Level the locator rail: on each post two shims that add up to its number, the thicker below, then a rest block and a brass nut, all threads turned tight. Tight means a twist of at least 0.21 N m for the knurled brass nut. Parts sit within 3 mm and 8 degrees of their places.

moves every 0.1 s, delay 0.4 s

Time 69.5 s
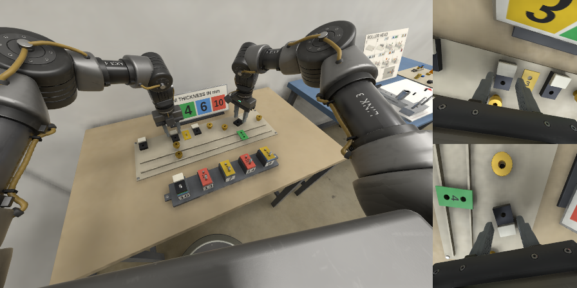C550 R530623390500600500432500573042e562534340 L451623365500600501591500541042e420531316 E490550

hold
R500500500
R500500500501500500460 L500500500500500500460
R500500500501500500460 L500500500500500500460
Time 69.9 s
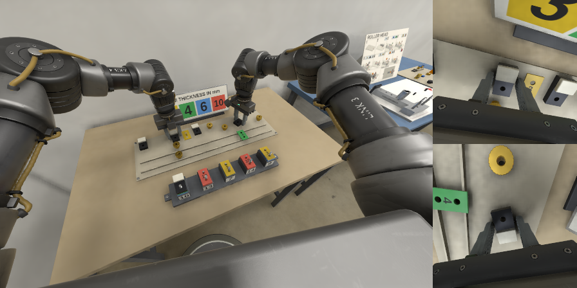C550 R530626390500600500432500573042e562536340 L451626365500600501591500541042e420532316 E490550

R500500500500500500460 L500500500500500500462
R500500500500500500490
R500498500500500500490 L500498500
R500491499500500500490 L500489500
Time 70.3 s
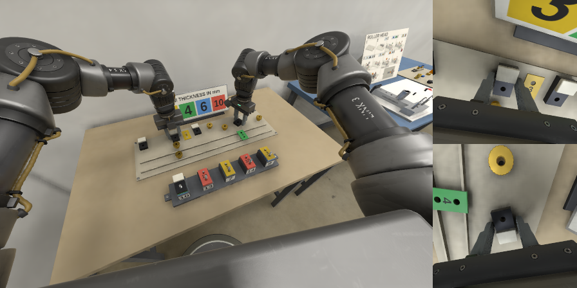C550 R530626390500600500432500573035e562536340 L451626365500600501591500541034e420532316 E490550

R500481499500499500500 L502478499
R502469494500497500500 L508466493
R504463488500494500500 L515461486
R508467477500487500500 L525468477500501500500
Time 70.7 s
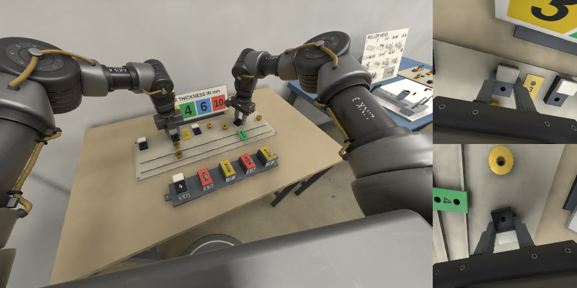C551 R530625390500600500432500573034e562535340 L451624365500600501591500541034e420531315 E490550

R510476468500481500500 L535480471
R513485462499478500500 L538488468
R513488461499477500500 L539489468499501500500e514489498
R513489459499476500500e531481487 L539489467e517489498
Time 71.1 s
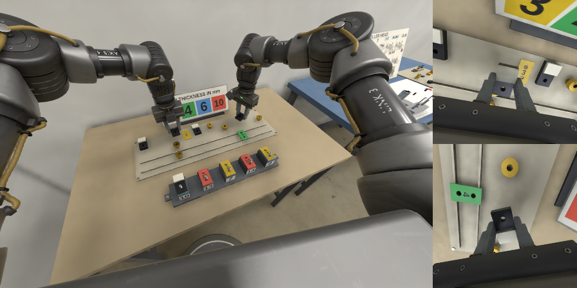C551 R531613387500600501427500569034e566528339 L456612361500600501591500541034e420524314 E490550

R513488459500476500500e529482486 L539489467e519491498
R513489459500476500500e528484485 L538490467e520492499
R513490459499476500500 L539490467e523491498
R514491460499476500500 L539491468499501500500e528485494
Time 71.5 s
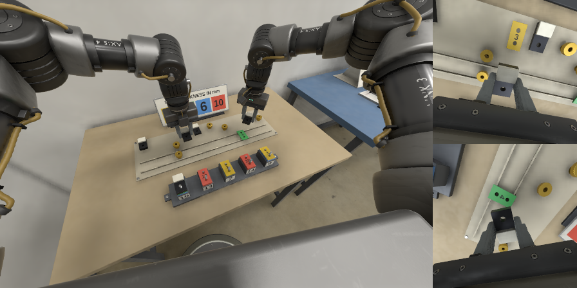C551 R536607371500600501409500542034e580518334 L471606348500600501592500540034e423518312 E490550

R514492459499476500500 L539492467e530485493
R513494458499476500500 L538494467500501500500e529492495
R512497459500476500500 L538496468e529497496
R510502466500480500500 L531501473e527500497
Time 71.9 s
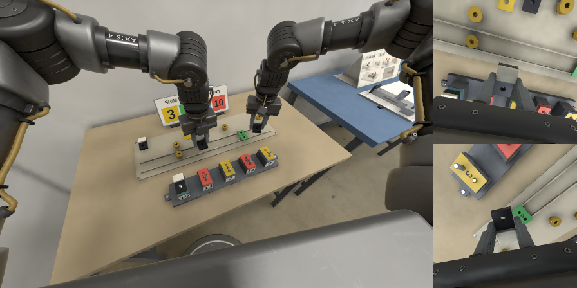C551 R543602352500600501400500503034e595510326 L490602332500600500592500539034e436513311 E490550

R508505474499485499500 L524504479
R504508485499491499500 L515507487
R501508492499495500500 L508509494
R500505497 L502506498
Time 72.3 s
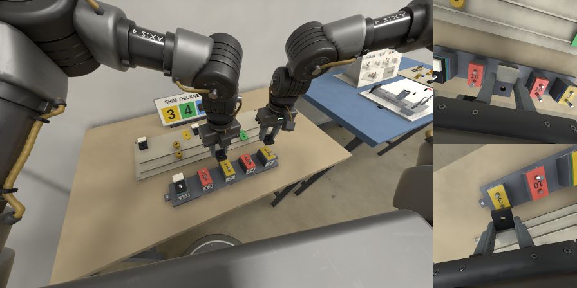C550 R548601336499600501405500470034e603508321 L505601320499600501592500539034e448510309 E490550

hold
hold
hold
hold
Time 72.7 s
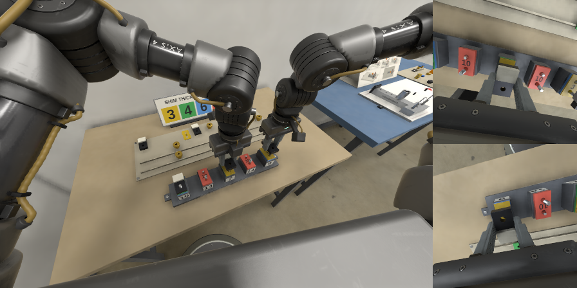C551 R549604332500600500408500462034e605509321 L510604316500600500592500539034e453513309 E490550

hold
R500501499 L500501500
R500503499 L500503500
R500504499 L499504500
R500505499 L499505500
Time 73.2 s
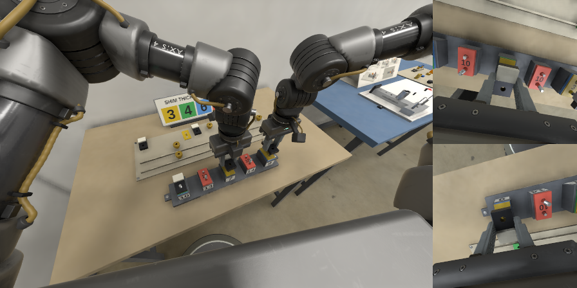C550 R549604332500600500408500462034e605509321 L510604316500600500592500539034e452513309 E490550

R500505499 L500505500
R500504500 L500505500
R500504500 L500504500
R500505500 L500504499
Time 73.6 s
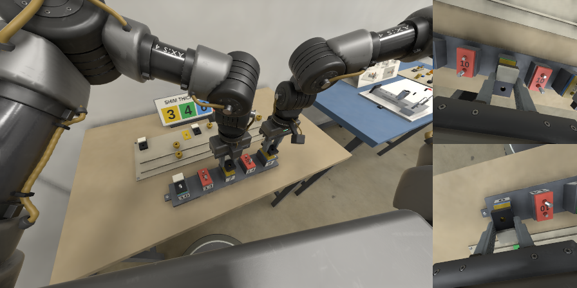C550 R549606331500600500408500462034e605511322 L510606316500600500592500539034e452514310 E490550

R499505499 L500505499
R499504499 L499505500
R500504500 L499505500
R500505500 L500504500
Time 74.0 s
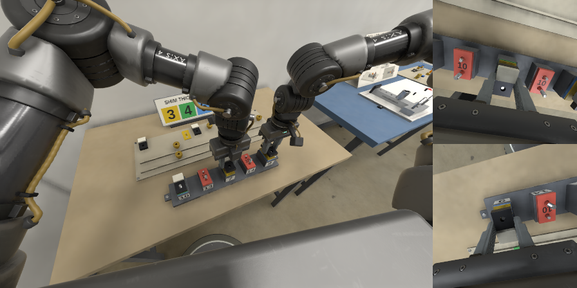C550 R550608332500600500408500462034e604512323 L510608316500600500592500539034e453516311 E490550

R500505500 L500505499
R500504500 L500507499
R500502500
L500500500
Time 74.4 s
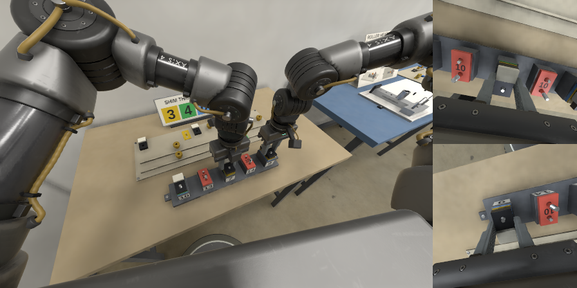C550 R549611332500600500408500462034e604514324 L510610316500600500592500539034e453517311 E490550

hold
hold
R500500500500500500510 L500500500500500500510
R500500500500500500508 L500500500500500500508
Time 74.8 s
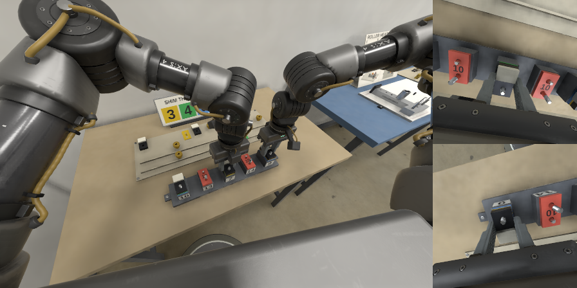C550 R549612331500600500408500462034e604515325 L510612316500600500592500539034e453518312 E490550

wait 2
R500499500 L500498500
R500492500 L500489499
R500484500 L499478501
R499474500 L492471509
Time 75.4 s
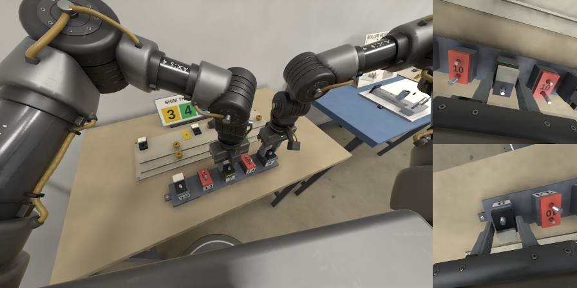C550 R549612332500600500408500462044e604515325 L510612316500600501592500539042e453518312 E490550

R497469504e499478488 L483471519
R491478515 L473484529
R485490526 L466499537
R483500532 L464508541e477504504
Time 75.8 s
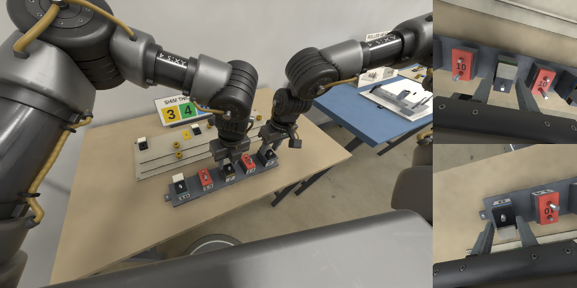C551 R549609331500600500408500462042e604513323 L510607316500600500592500538042e452515310 E490550

R483506533 L465511542e480505504
R484510531 L466512540e483508504
R484512529 L466512538
R484515529 L465513539
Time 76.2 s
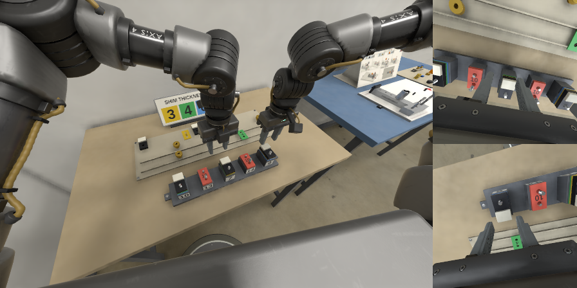C550 R545599339500600500408500462042e599507324 L498601330500600500592500539042e441512311 E490550

R485517528 L465513540
R486520527 L465513540
R487521526 L466513539
R490520520501500500500 L473514531
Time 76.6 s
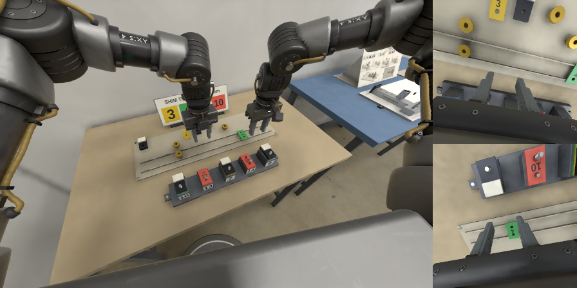C550 R538604353500600499408500462042e589511329 L483606347500600500592500538042e435516313 E490550

R493518513 L480516523
R496514506 L489515513
R499510502 L495513505
R500505500 L499507501
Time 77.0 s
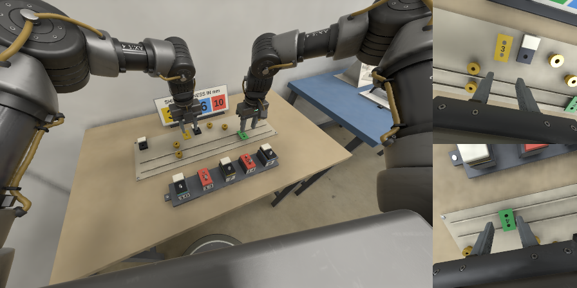C550 R533611362500600499408500462042e582517333 L470611361500600500592500538042e433521314 E490550

L500502500
hold
hold
R500504500e498499500 L500505500
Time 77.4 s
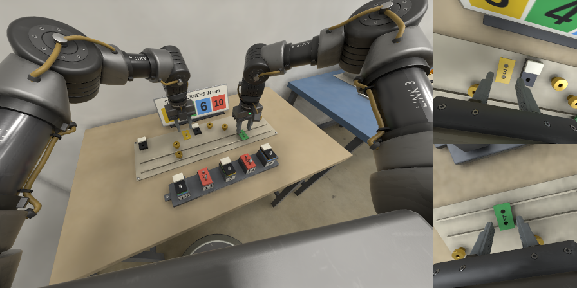C550 R531618366500600500408500462042e578522336 L464618368500600500592500538042e434527316 E490550

R500509500 L499512500
R500513499 L499517500
R500514499 L499518500500499500500
R500511500 L500514500
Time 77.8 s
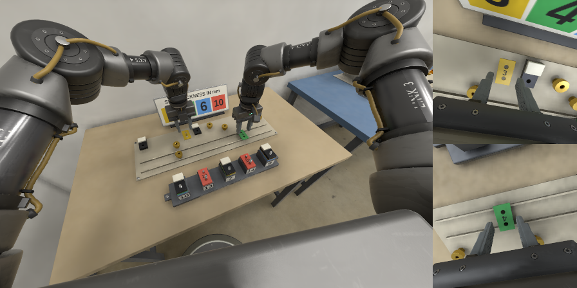C550 R531618366500600500408500462042e578522336 L464618368500600500592500538042e434527316 E490550

R500507500 L500509500
L500504499
hold
hold
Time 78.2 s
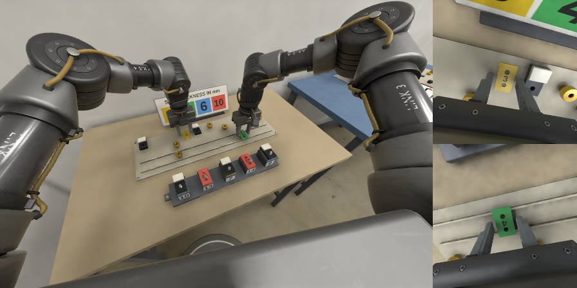C551 R531624366500600500408500462042e577525337 L464625368500600500592500539042e434532317 E490550

R500500500500500500460 L500500500500500500460
R501500500500500500460 L500500500500500500460
R500500500500500500460 L500500500500500500460
R500499500500500500462
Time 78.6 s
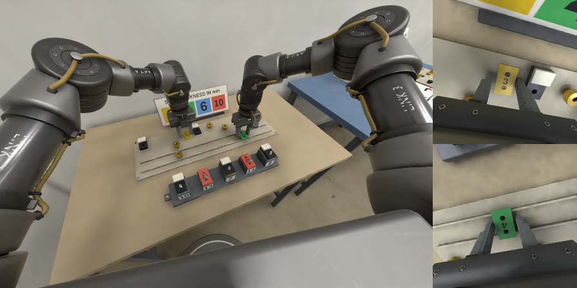C550 R531625366500600500408500462042e577525337 L464626368500600500592500539042e434533317 E490550

hold
hold
R500496500 L500494500
R500489500 L500484500
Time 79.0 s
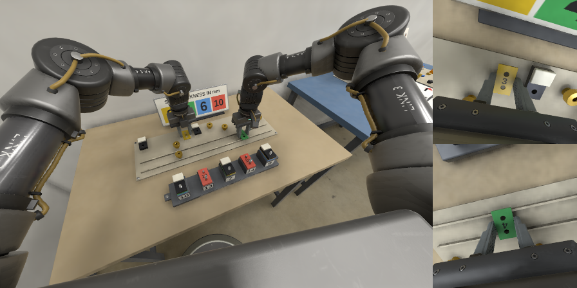C550 R531624366500600500408500462033e577525337 L464626368500600500592500539033e434533317 E490550

R500480497 L502472495
R500471493 L506463486
R499468486 L510464475e490467490
R499472478 L515474463499501500500
R499477472 L519483456
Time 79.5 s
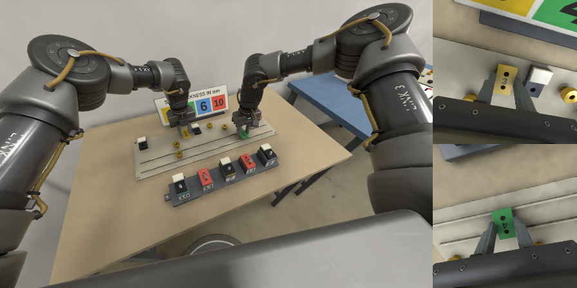C551 R531621366500600500408500462033e578522336 L464622368500600500592500539033e433528316 E490550

R499482470 L520488454
R499484468 L520489453
R499486466e507484491 L520489453
R499488465 L520489453
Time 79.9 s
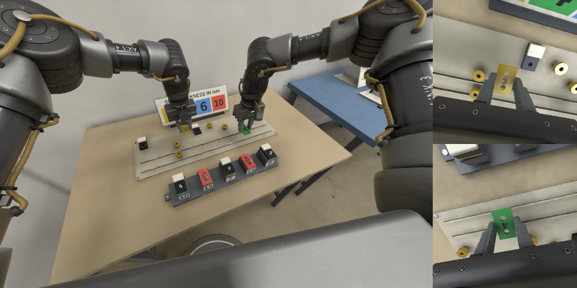C550 R531609359500600500408500462033e582514333 L469609356500600501592500539033e428517313 E490550

R499492465 L521490453e504487495
R499495464 L521492453
R498498464 L521494453
R499502467 L519498457
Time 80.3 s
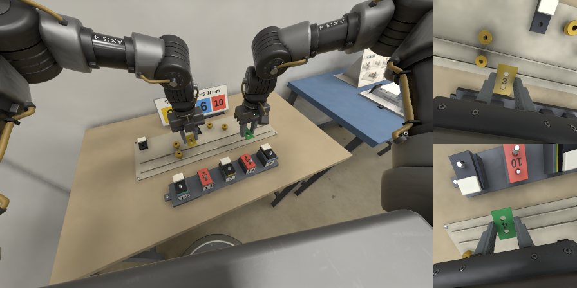C550 R530603345500600501408500462033e585508329 L477604337500600501592500538033e426512310 E490550

R499505474 L516503464499501499500
R499507482 L511507475
R499508491 L506510486
R499506497 L503508494
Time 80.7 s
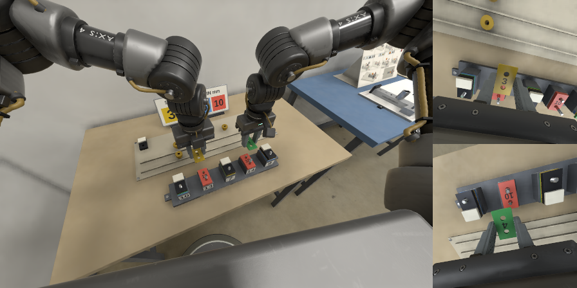C550 R530601332500600501408500462033e586507328 L485601319500600501592500539033e429509309 E490550

R500503499 L501504498
hold
hold
hold
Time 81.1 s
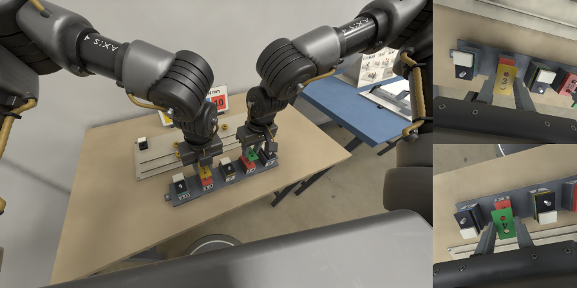C550 R530604324500600500408500462033e585508329 L490604308500600500593500538033e433511310 E490550

R500501500 L500501500
R500504500 L500503501
R500505499 L500504501
R500505500 L500505500
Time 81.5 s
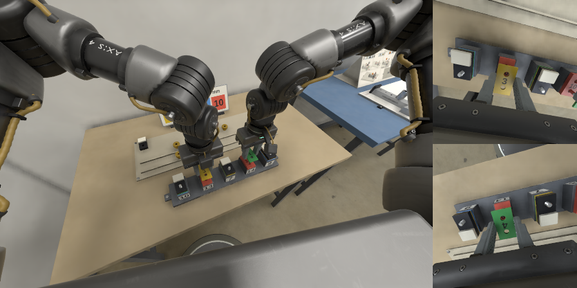C550 R530605324500600500408500462033e585508329 L490605308501600500593500538033e433511310 E490550

R500505500 L500505500
R500505500 L500505500
R500505500 L500505500
R500505500 L500505500
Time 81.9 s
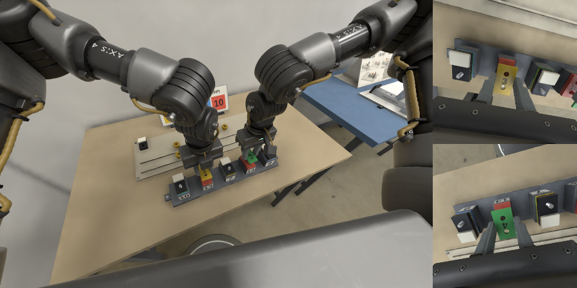C550 R530606323500600500408500462033e585509329 L490606308500600500593500538033e433512311 E490550

R500505500 L500505500
R500505499 L500505499
R500505499 L500505499e503500500
R500505500 L499505500
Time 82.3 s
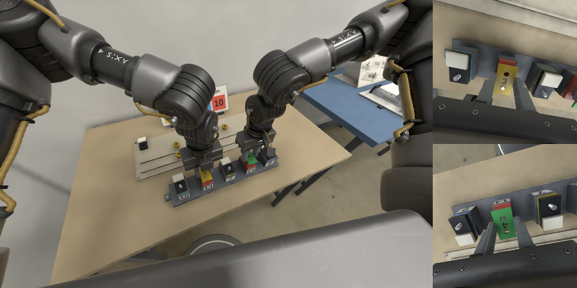C550 R530609323500600500408500462033e584511331 L490609308501600500593500538033e434514312 E490550

R500505500 L500505500
R500505500 L500505500
R500505500 L500505500
R500505500e497500500 L500505500
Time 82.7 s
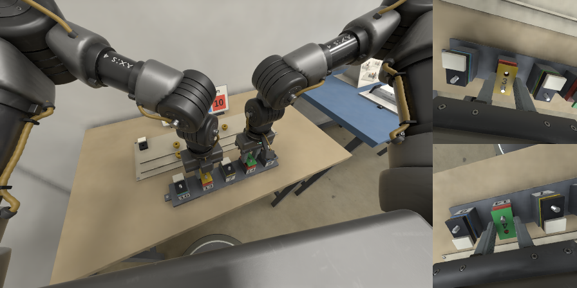C550 R530611323500600500408500462033e583513331 L490611308500600500593500538033e435515312 E490550

Re498499500 L500504500
R500501500
R500501500
hold
